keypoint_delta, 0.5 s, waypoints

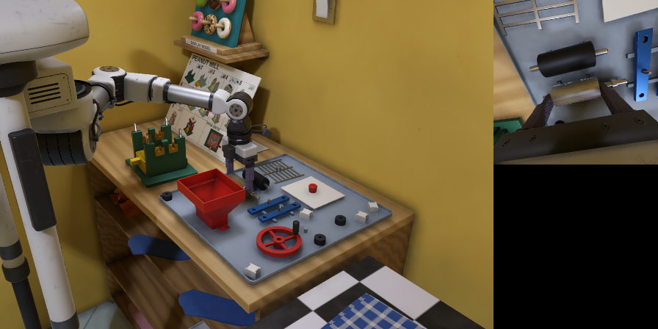R -18 650 1179, 0 100 0, 58 0 -81, 85. Base. Camera 693, 0 46 89, 100 -1 0

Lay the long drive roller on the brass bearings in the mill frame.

R464425516506498495494500511 B500500500
